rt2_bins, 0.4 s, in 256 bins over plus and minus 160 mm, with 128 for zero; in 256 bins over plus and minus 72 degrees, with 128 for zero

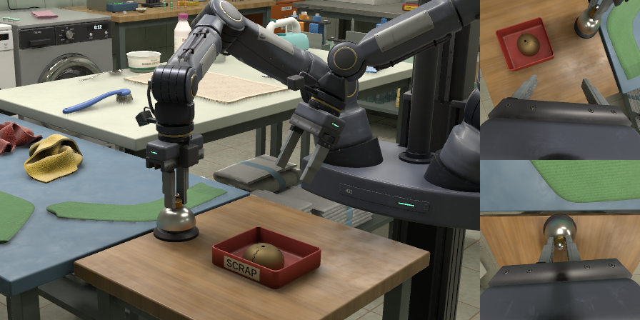R 610 -234 69, 0 0 -100, -100 6 0, 23. L 476 -54 132, 40 -24 -88, -52 -85 0, 90. Camera 1676 624 581, -79 -53 -30, -56 83 2

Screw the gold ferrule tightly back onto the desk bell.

0 128 128 127 128 128 57 228 128 128 128 128 128 128 46
